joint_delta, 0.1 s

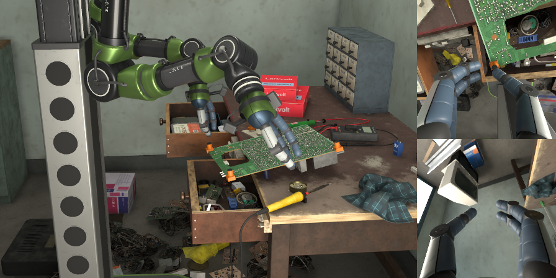R joints 33 -17 127 -31 -69 -94, 404 -465 225, 55 -15 -82, 26 96 0, 34, tips 0 -26 145, 12 25 146, -12 25 146. L joints -23 -34 123 29 -74 91, 266 115 90, 23 12 -97, -21 -96 -17, 21, tips 0 19 145, 12 -19 146, -12 -18 146. Torso joints 714. Base. Camera 198 -1480 637, 4 94 -34, 100 -4 -1

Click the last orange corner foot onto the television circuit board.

R500500500500500500500t500500500i500500500m500500500 L699539492525372343501t500500500i500499500m500499500 B500500500
